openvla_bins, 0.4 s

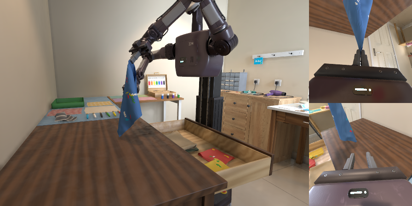R -177 -44 1121, -15 57 -81, -99 -3 16, 35. L -109 -202 829, -39 74 -55, 77 -6 -63, 2. Base. Camera 451, 0 -99 -17

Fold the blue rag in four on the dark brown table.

128 128 128 128 128 128 82 125 129 125 96 167 135 1 128 128 128
